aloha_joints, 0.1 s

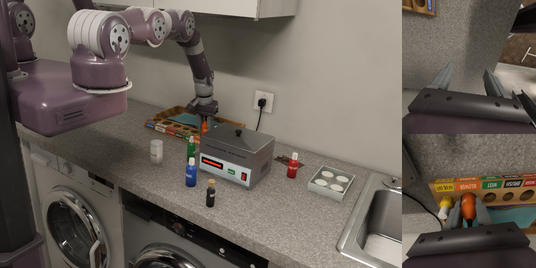R joints -8 86 -7 62 0 27 -1, 615 -115 69, 19 3 -98, -14 99 0, 32. L joints 17 12 44 92 0 32 73, 403 294 255, 0 0 -100, -100 1 0, 70. Torso joints 963. Base. Camera -423 -793 579, 76 51 -40, 57 -82 5
[0.297, 0.213, 0.765, 1.610, -0.001, 0.556, 1.268, 0.75, -0.131, 1.509, -0.121, 1.088, 0.004, 0.473, -0.010, 0.34, 0.963, 0.000, 0.000, 0.000]

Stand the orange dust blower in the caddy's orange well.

[0.297, 0.213, 0.765, 1.610, -0.001, 0.556, 1.268, 0.75, -0.131, 1.520, -0.120, 1.078, 0.004, 0.470, -0.011, 0.32, 0.963, 0.000, 0.000, 0.000]
